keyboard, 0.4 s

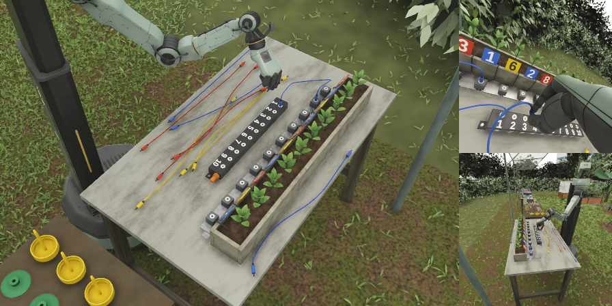R 162 1294 1408, 2 100 4, 53 2 -85, 0, tips 20 45 148, 22 71 150, 9 54 76, -13 51 68. Base. Camera 2270, 0 77 63, 100 0 0

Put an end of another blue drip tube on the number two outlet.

> d18 f31 s8 i6 e22 l16
